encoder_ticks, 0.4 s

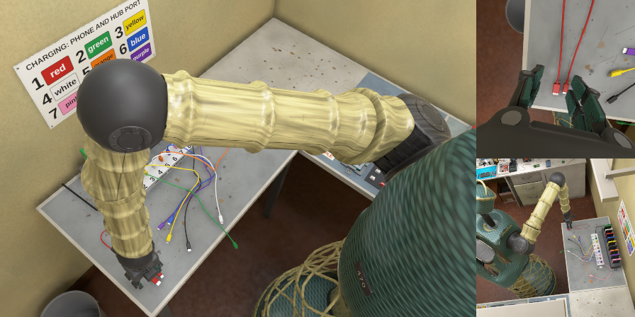R joints 115 -2 3 111 -75 -5 -46, 634 -200 52, 4 -5 -100, -83 -55 -1, 52. Torso joints 806. Camera 506 108 1117, -17 -51 -84, -98 20 7
3355,2030,2078,3313,1193,1990,1523,52,806

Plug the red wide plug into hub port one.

3351,2024,2074,3310,1185,1997,1535,52,806
